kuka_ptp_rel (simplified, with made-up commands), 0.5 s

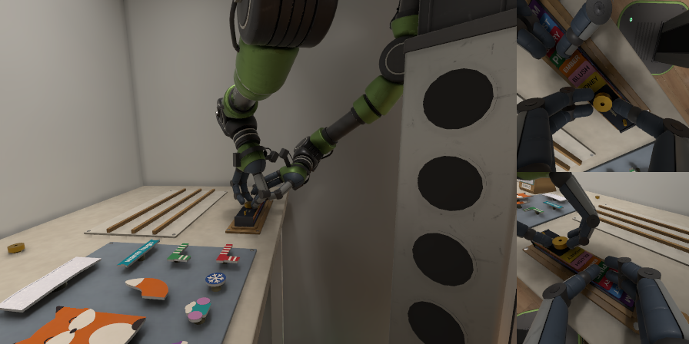R joints -15 -3 58 62 -86 -28, 337 62 33, 24 88 -42, 97 -19 16, 6, tips 0 -13 146, 12 11 147, -12 11 147. L joints -20 -15 93 11 -112 18, 280 132 32, 8 -1 -100, -100 4 -8, 23, tips 0 21 129, 12 -20 131, -12 -19 131. Torso joints 841. Base. Camera -231 466 218, 80 -57 -17, -58 -81 -3

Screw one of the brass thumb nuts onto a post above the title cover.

R: GRIP(5.9)
L: PTP_REL {A1 7.32, A2 -6.24, A3 4.63, A4 18.42, A5 24.90, A6 44.64}
